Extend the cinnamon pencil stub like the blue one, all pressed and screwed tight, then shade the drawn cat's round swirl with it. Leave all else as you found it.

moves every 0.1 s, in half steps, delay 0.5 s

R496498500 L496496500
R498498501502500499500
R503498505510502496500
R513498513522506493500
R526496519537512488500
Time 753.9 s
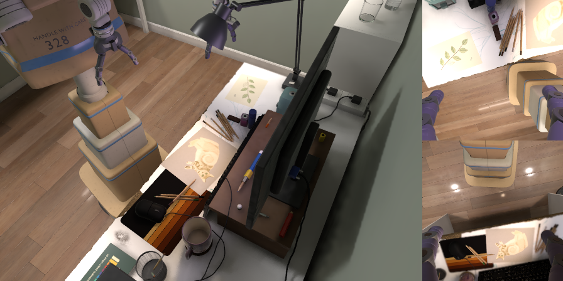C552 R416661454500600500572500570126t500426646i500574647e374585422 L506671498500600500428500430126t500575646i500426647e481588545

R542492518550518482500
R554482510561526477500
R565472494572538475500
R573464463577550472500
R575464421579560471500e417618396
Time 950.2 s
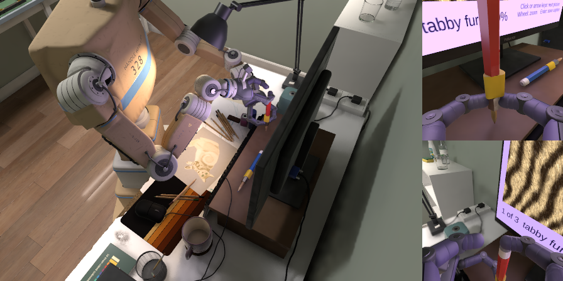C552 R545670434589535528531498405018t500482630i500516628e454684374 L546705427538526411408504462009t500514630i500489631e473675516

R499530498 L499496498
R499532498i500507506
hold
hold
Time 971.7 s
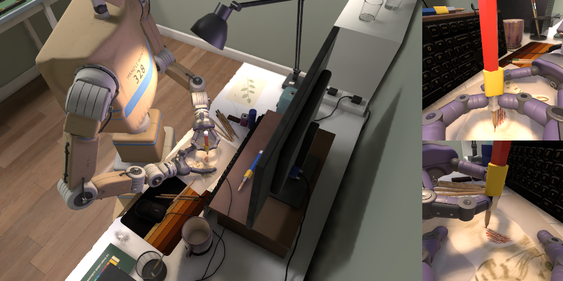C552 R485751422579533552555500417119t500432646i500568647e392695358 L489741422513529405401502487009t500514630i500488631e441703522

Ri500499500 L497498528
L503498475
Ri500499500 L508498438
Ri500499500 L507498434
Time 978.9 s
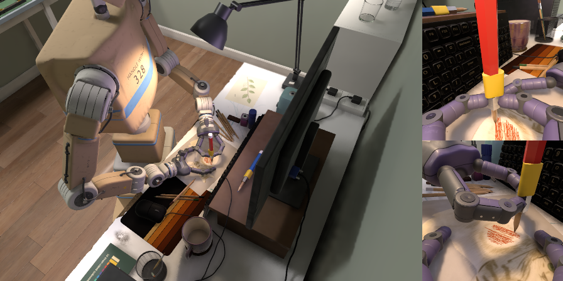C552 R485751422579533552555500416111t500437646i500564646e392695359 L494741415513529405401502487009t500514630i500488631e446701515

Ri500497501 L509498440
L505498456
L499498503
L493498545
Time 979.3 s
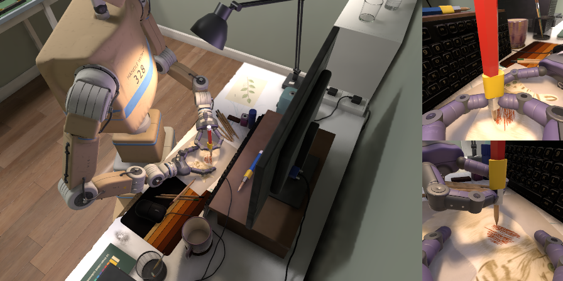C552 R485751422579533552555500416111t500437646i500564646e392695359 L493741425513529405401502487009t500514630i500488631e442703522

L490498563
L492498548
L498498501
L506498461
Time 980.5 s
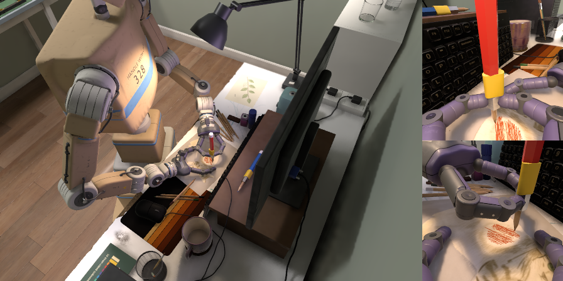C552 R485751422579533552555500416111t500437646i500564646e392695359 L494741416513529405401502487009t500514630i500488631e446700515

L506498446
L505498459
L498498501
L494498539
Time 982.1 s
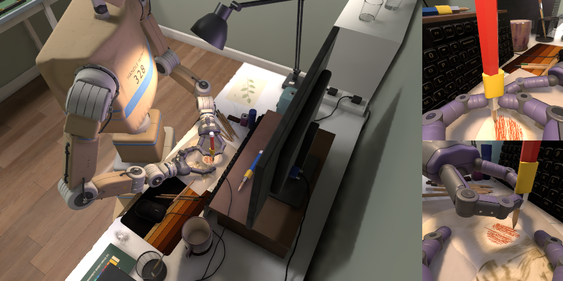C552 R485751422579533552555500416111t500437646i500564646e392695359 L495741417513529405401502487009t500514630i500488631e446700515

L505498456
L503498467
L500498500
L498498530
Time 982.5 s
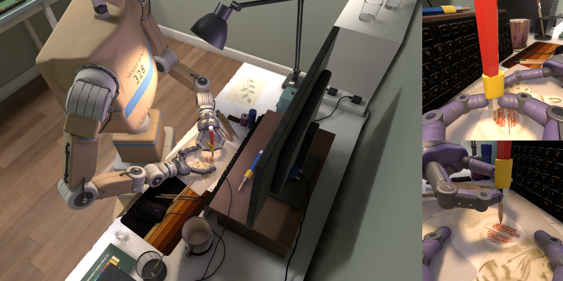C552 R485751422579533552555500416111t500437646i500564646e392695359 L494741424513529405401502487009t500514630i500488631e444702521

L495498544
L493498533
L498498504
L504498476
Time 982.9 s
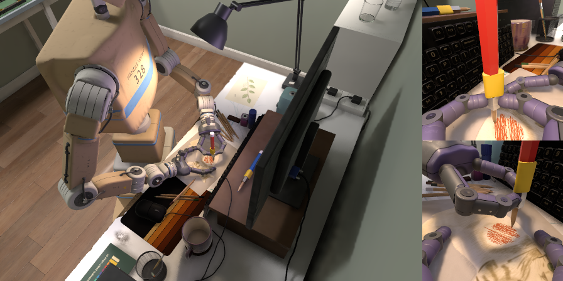C552 R485751422579533552555500416111t500437646i500564646e392695359 L495741417513529405401502487009t500514630i500488631e446700516

L505498463
L503498472
L499498498
L496498524
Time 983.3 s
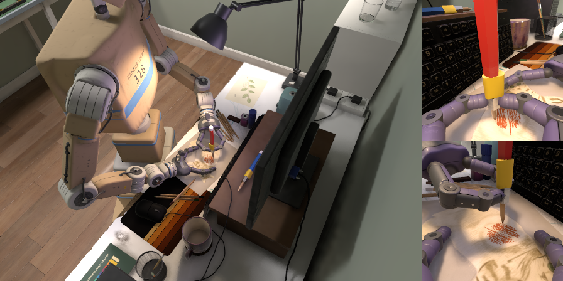C552 R485751422579533552555500416111t500437646i500564646e392695359 L495741423513529405401502487009t500514630i500488631e444702520

L494498535
L496498527
L499498503
L503498482
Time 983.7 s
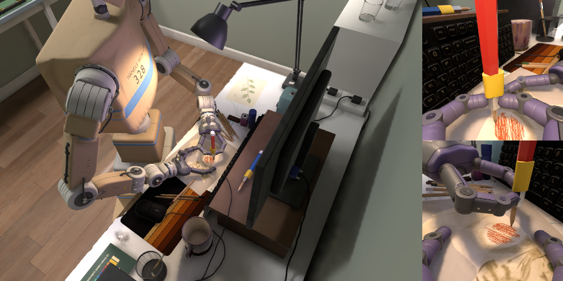C552 R485751422579533552555500416111t500437646i500564646e392695359 L496741418513529405401502487009t500514630i500488631e447700516

L503498475
L501498480
L501498497
L498498511
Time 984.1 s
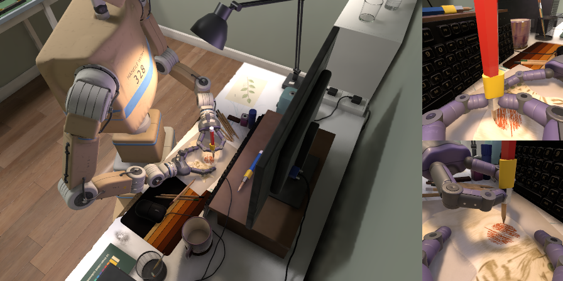C552 R485751422579533552555500416111t500437646i500564646e392695359 L495741423513529405401502487009t500514630i500488631e445702520

L496498519
L497498518
hold
hold
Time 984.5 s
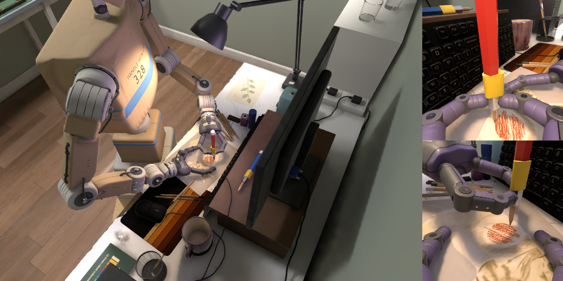C552 R485751422579533552555500416111t500437646i500564646e392695359 L496741419513529405401502487009t500514630i500488631e446701516

L498498501
hold
L498496501
L498492501
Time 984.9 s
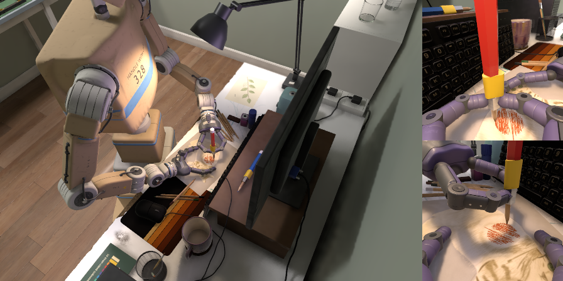C552 R485751422579533552555500416111t500437646i500564646e392695359 L496741421513529405401502487009t500514630i500488631e446701518

L498490501
hold
hold
hold
L491496489503500501500t500478484i500534467
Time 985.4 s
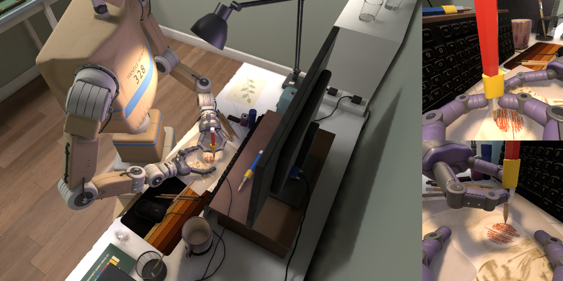C552 R485751422579533552555500416111t500437646i500564646e392695359 L496741422513529405401502487009t500514630i500488631e446701519

L486496478507500500500
L483496470510500501500
L483496473510500501500
L489496483
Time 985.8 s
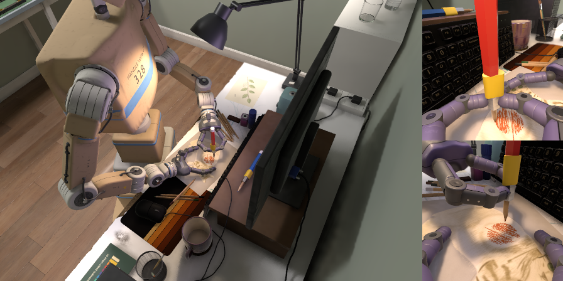C552 R485751422579533552555500416111t500437646i500564646e392695359 L496740422513529405401502487009t500514630i500488631e445701519

hold
L498498501
hold
hold
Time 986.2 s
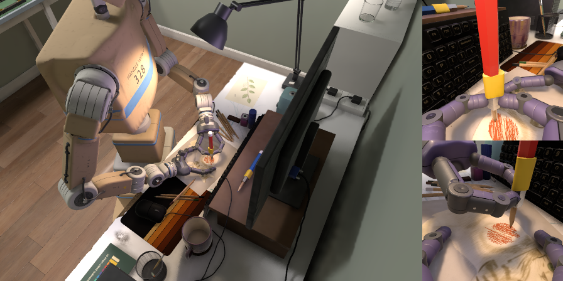C552 R485751422579533552555500416111t500437646i500564646e392695359 L493740417513534407401502487009t500514630i500489631e444702516

L498500501
hold
L498500501
L498500501
L498502501
hold
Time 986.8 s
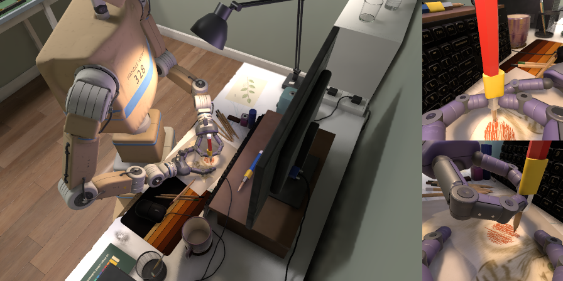C552 R485751422579533552555500416111t500437646i500564646e392695359 L493740416513535407401502487009t500514630i500489631e443701515

L499500503
L498498501
hold
hold
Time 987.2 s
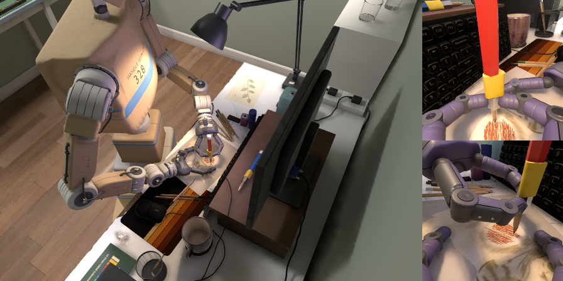C552 R485751422579533552555500416111t500437646i500564646e392695359 L493740416513535407401502487009t500514630i500489631e443701515

hold
hold
hold
L497498502
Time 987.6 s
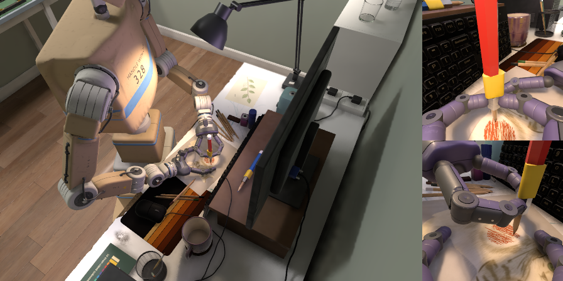C552 R485751422579533552555500416111t500437646i500564646e392695359 L493741416513535407401502487009t500514630i500489631e443701515

L489498502
L482498502
L479498501
L487498501
L502498503
L518498505
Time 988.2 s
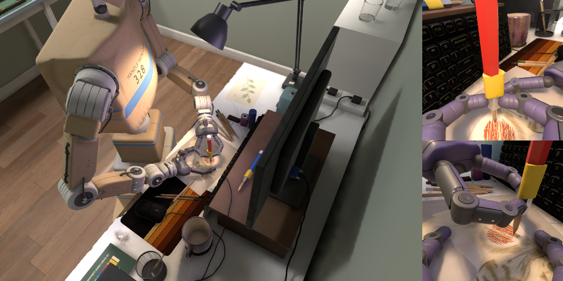C552 R485751422579533552555500416111t500437646i500564646e392695359 L492741416513535407401502487009t500514630i500489631e443701515

L525500505
L519500504
L497498502
L477498501
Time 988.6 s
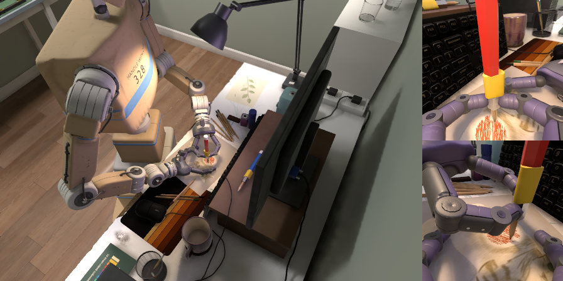C552 R485751422579533552555500416111t500437646i500564646e392695359 L489741416513535407401502487009t500514630i500489631e440702515

L467498497
L476498499
L499498503
L522498505
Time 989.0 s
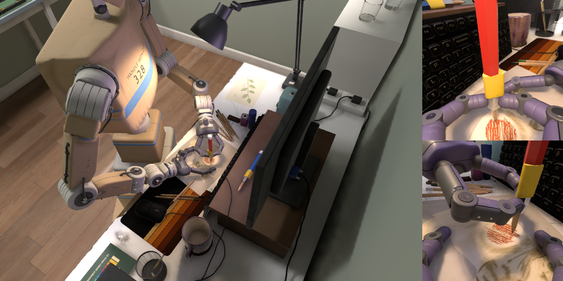C552 R485751422579533552555500416111t500437646i500564646e392695359 L493741416513535407401502487009t500514630i500489631e444701515

L535498506
L525498505
L497498502
L471498499
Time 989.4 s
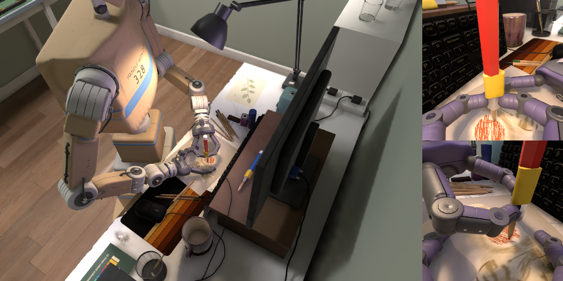C552 R485751422579533552555500416111t500437646i500564646e392695359 L489741416513535407401502487009t500514630i500489631e439703516

L460498497
L470498498
L501498502
L528498506
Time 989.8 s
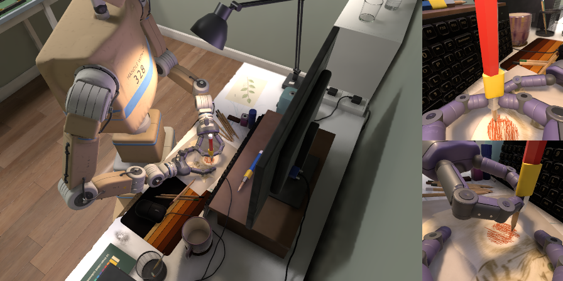C552 R485751422579533552555500416111t500437646i500564646e392695359 L494741417513535407401502487009t500514630i500489631e444701515

L540498507
L529498508
L497498502
L468498499
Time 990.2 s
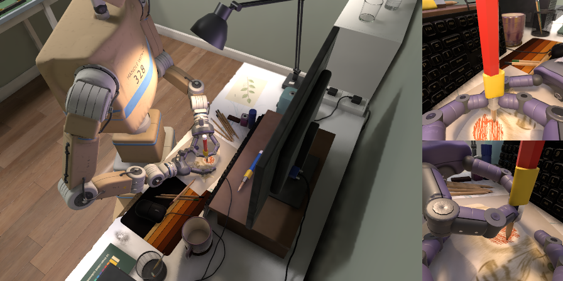C552 R485751422579533552555500416111t500437646i500564646e392695359 L488741416513535407401502487009t500514630i500489631e439703516

L454498494
L467498497
L502498503
L530498507
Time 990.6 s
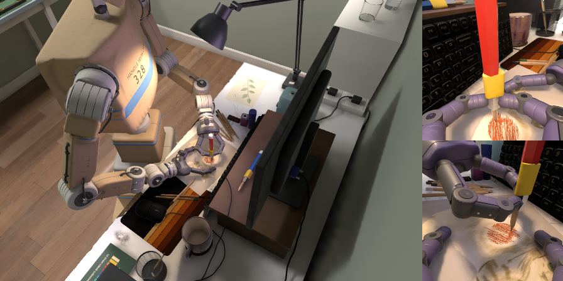C552 R485751422579533552555500416111t500437646i500564646e392695359 L494741417513535407401502487009t500514630i500489631e444701515

L546498509
L533498507
L497498502
L463498498
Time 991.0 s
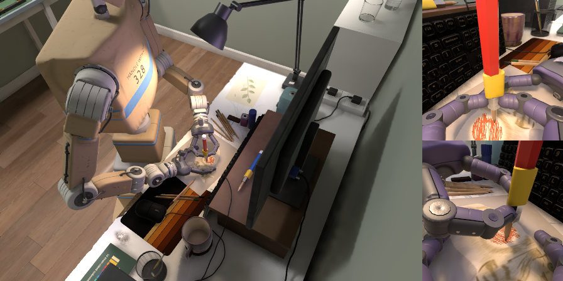C552 R485751422579533552555500416111t500437646i500564646e392695359 L488741416513535407401502487009t500514630i500489631e438703516

L449498495
L463498498
L501498502
L535498506
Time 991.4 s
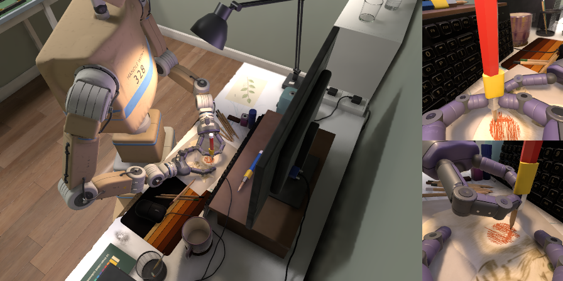C552 R485751422579533552555500416111t500437646i500564646e392695359 L495741418513535407401502487009t500514630i500489631e445701516

L550498508
L536498508
L498498504
L461498499
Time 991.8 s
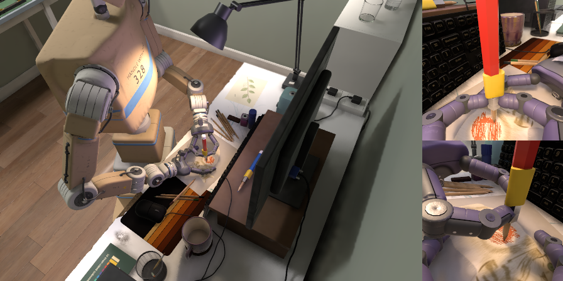C552 R485751422579533552555500416111t500437646i500564646e392695359 L487741417513535407401502487009t500514630i500489631e438703516

L445498495
L460498497
L501498502
L537498505
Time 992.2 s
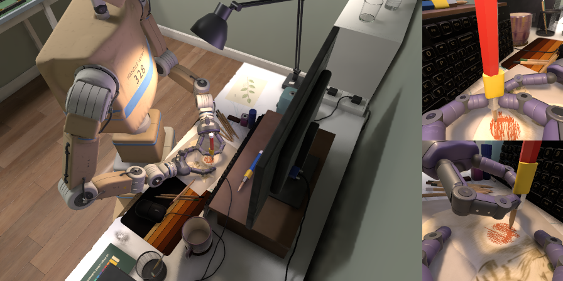C552 R485751422579533552555500416111t500437646i500564646e392695359 L495741418513535407401502487009t500514630i500489631e445701516

L553498509
L539498509
L497498502
L460498497
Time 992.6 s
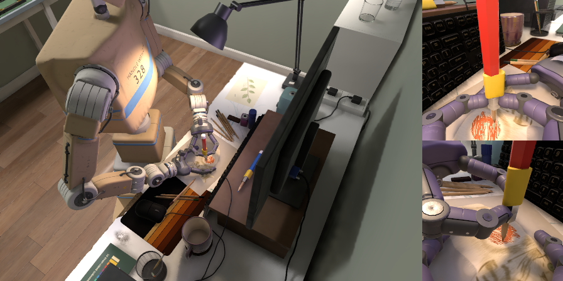C552 R485751422579533552555500416111t500437646i500564646e392695359 L487741417513535407401502487009t500514630i500489631e437703517

L442498494
L457498496
L499498503
L539498509
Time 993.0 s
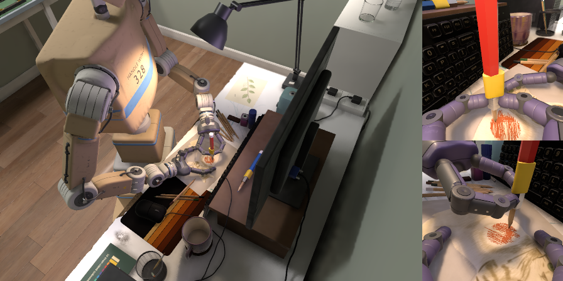C552 R485751422579533552555500416111t500437646i500564646e392695359 L495741418513535407401502487009t500514630i500489631e445701516

L556498509
R497506499 L540498507
L497498502
L458498498
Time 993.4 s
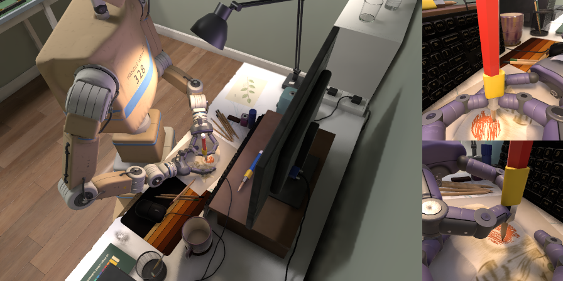C552 R485751422579533552555500416111t500437646i500564646e392695359 L487741417513535407401502487009t500514630i500489631e437703517

L439498494
L456498495
L500498500
L540498507
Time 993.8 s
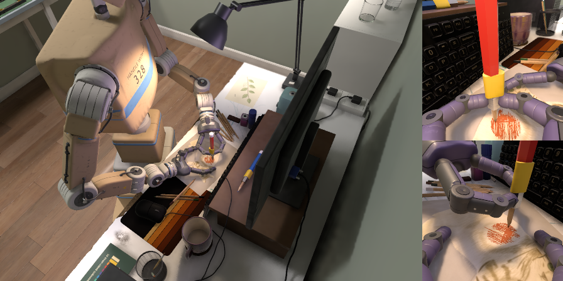C552 R485751422579533552555500416111t500436646i500564646e392695359 L495741419513535407401502487009t500514630i500489631e445701516

L559498510
L543498508
L497498502
L457498496
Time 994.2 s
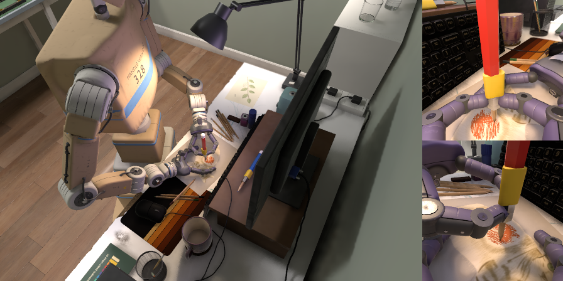C552 R485751422579533552555500416111t500436646i500564646e392695359 L487741418513535407401502487009t500514630i500489631e436703517

L437498495
L453498497
L498498501
L535498506
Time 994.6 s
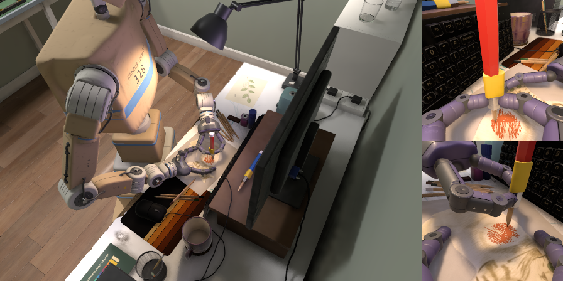C552 R485751422579533552555500416111t500436646i500564646e392695359 L495741419513535407401502487009t500514630i500489631e445701516

R497504499 L553498509
L546498509
R497506499 L525498505
hold
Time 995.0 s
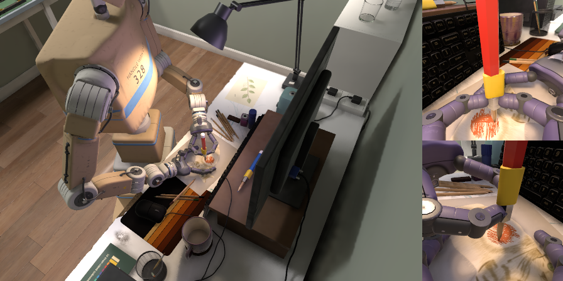C552 R485751422579533552555500416111t500436646i500564646e392695359 L486741418513535407401502487009t500514630i500489631e436704517

hold
hold
L480498499
L458498494
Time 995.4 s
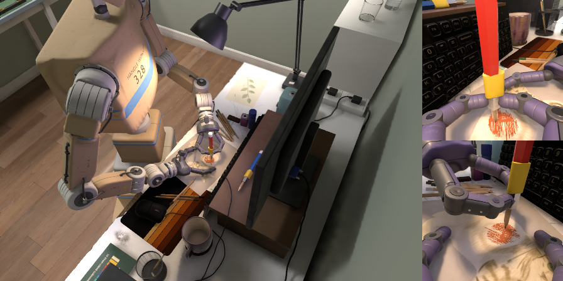C552 R485751422579533552555500416111t500436646i500564646e392695359 L495741419513535407401502487009t500514630i500489631e444701516

L444498493
L444500493
L482498497
L527498504
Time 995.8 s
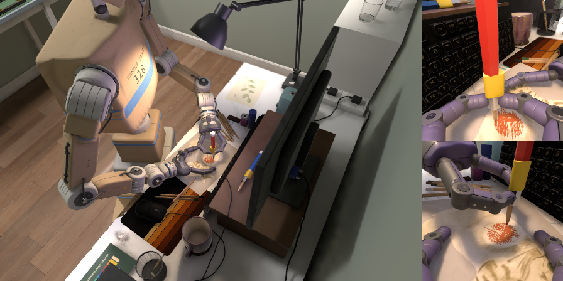C552 R485751422579533552555500416111t500436646i500564646e392695359 L496741420513535407401502487009t500514630i500489631e445701516

L556498509
L559498510
L522498505
L474498500
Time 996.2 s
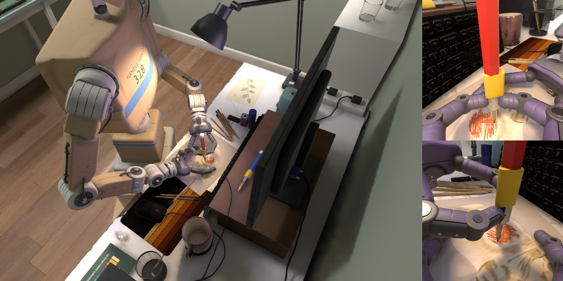C552 R485751422579533552555500416111t500436646i500564646e392695359 L485741418513535407401502487009t500514630i500489631e436704517

L442498494
R496504500 L436498493
L475498497
L525498505
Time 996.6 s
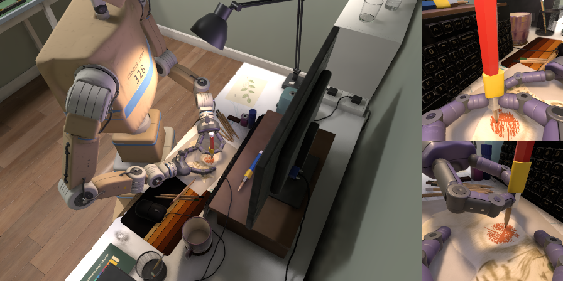C552 R485751422579533552555500416111t500436646i500564646e392695359 L495741420513535407401502487009t500514630i500489631e443702516

R497506499 L557498511
L561498511
L522498505
L473498498
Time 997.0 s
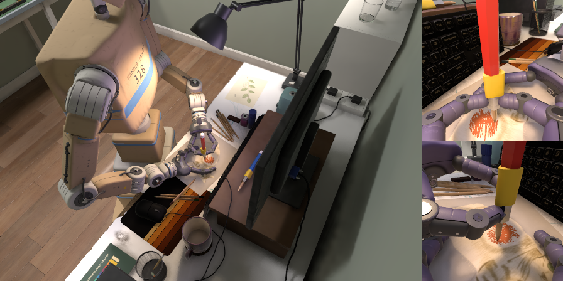C552 R485751422579533552555500416111t500436646i500564646e392695359 L485741418513535407401502487009t500514630i500489631e436704517

L440498496
L435498494
L476498499
L527498504
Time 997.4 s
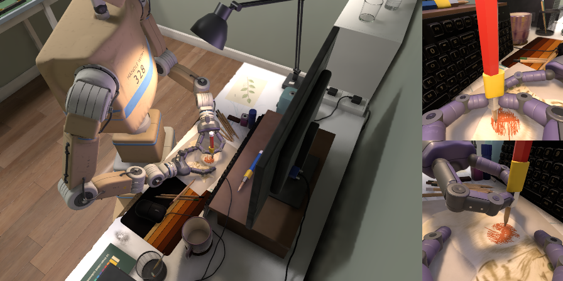C552 R485751422579533552555500416111t500437646i500564646e392695359 L496741420513535407401502487009t500514630i500489631e443702517

L558498508
L561498511
L522498505
L471498499
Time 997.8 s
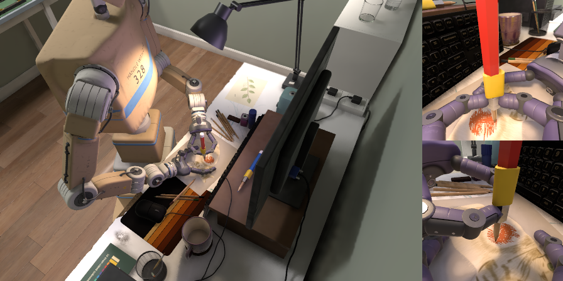C552 R485751422579533552555500416111t500436646i500564646e392695359 L485741419513535407401502487009t500514630i500489631e435704517

L439498494
L435498494
L475498497
L527498504
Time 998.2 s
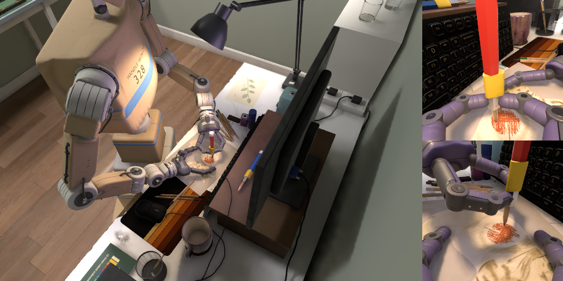C552 R485751422579533552555500416111t500436646i500564646e392695359 L496741420513535407401502487009t500514630i500489631e443702517

L559498510
L562498512
L523498507
L473498498
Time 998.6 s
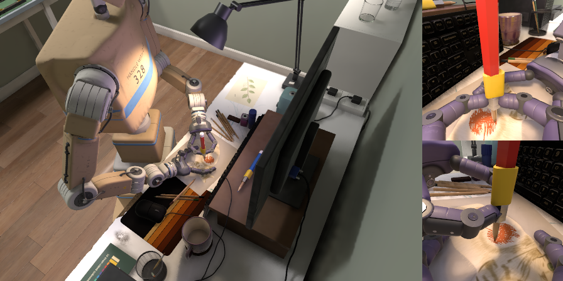C552 R485751422579533552555500416111t500436646i500564646e392695359 L485741419513535407401502487009t500514630i500489631e435704517

L439498494
L434498493
L475498497
L525498505
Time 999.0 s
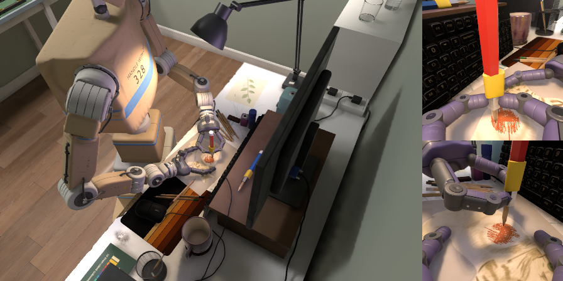C552 R485751422579533552555500416111t500436646i500564646e392695359 L496741421513535407401502487009t500514630i500489631e443702517

L557498511
L561498511
L524498504
L473498498
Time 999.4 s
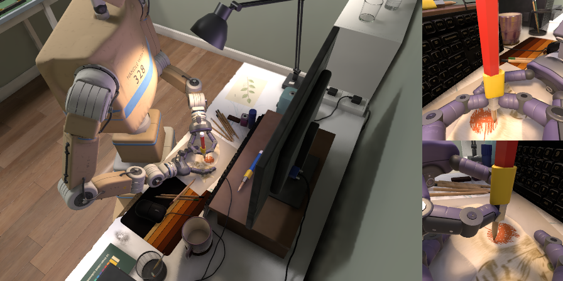C552 R485751422579533552555500416111t500436646i500564646e392695359 L485741419513535407401502487009t500514630i500489631e435704518

L440498496
L437500495
L473498498
L522498505
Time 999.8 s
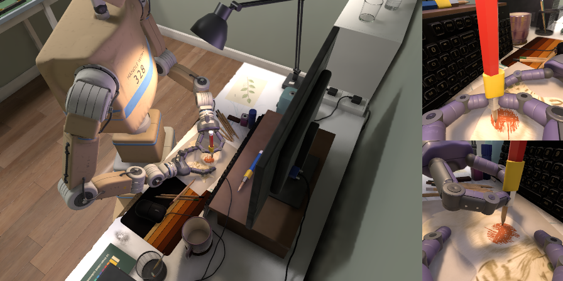C552 R485751422579533552555500416111t500436646i500564646e392695359 L495741421513535407401502487009t500514630i500489631e443702517

L556498509
L564498511
L525498505
L473498498
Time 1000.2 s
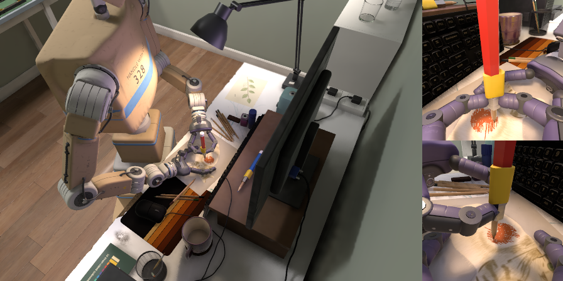C552 R485751422579533552555500416111t500436646i500564646e392695359 L485741420513535407401502487009t500514630i500489631e435704518

L439498494
L436498493
R498504501 L476498499
L525498505
